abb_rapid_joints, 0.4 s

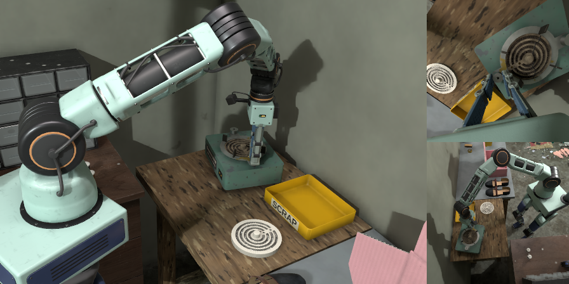R joints 30 62 45 78 -46 59 -109, 622 -44 113, 0 0 -100, 74 67 0, 25. Torso joints 427. Base. Camera -310 -622 792, 68 53 -51, 64 -77 5
MoveAbsJ [30.4,61.7,45.0,78.0,-46.2,59.4,-108.9], vmax, fine, tool0;
g_MoveTo 25.3;
Set_torso [427.5];
Set_base [0.0,0.0,0.0];

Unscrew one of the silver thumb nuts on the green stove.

MoveAbsJ [29.8,61.2,43.8,77.9,-44.9,58.9,-103.6], vmax, fine, tool0;
g_MoveTo 35.5;
Set_base [-0.1,-0.1,0.0];
